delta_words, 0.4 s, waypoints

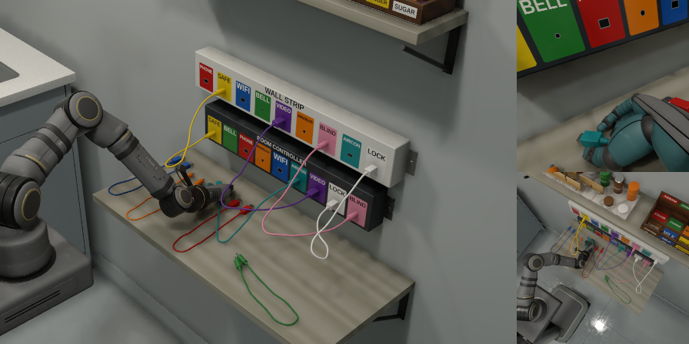R -68 1130 1629, -5 47 88, 100 0 6, 14, tips 13 21 104, 13 58 105, 5 37 63. Base. Camera 1139, 2 55 83, 100 -3 0

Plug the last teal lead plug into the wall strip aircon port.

R right 0 close 7t500505500i500496500m500500500 B500500500
